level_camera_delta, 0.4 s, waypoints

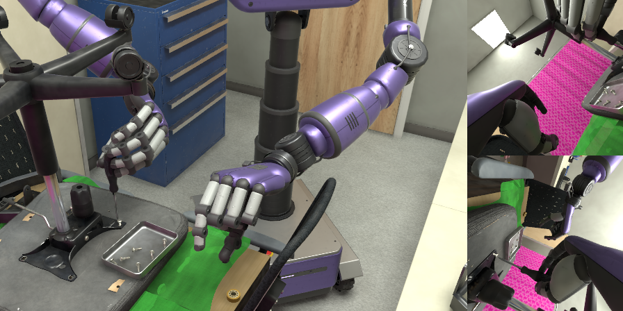R -281 682 1079, -51 26 -82, 84 -4 -54, 26, tips 27 56 218, 37 107 219, 7 108 219, -21 102 213, -48 106 191. L -24 759 866, -33 66 -68, 53 72 44, 45, tips 27 -33 218, 27 -131 220, 11 -76 130, -17 -70 116, -37 -68 104. Camera 1605, 1 52 86, 100 -2 0

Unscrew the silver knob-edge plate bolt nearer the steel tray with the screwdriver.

R504499500499530499486t503528491i499482494m500491497r500500500l499500500 L500500499501499501500t500500500i500500500m500500500r500499500l500500500
